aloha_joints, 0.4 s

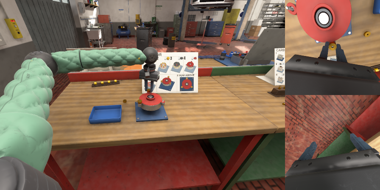R joints 114 78 -99 107 -81 102 -151, 660 -560 223, 0 0 -100, 0 100 0, 110. L joints 100 61 -98 107 -85 90 -127, 745 361 109, 0 0 -100, -13 99 0, 24. Torso joints 623. Head 31 32. Camera 139 44 503, 72 43 -54, 51 -86 -1
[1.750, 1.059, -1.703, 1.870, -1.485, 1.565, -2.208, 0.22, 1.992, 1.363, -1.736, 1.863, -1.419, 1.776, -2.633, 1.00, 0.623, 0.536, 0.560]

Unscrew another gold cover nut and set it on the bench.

[1.762, 1.057, -1.718, 1.870, -1.480, 1.559, -1.335, 0.00, 1.992, 1.363, -1.736, 1.863, -1.419, 1.776, -2.633, 1.00, 0.623, 0.535, 0.560]
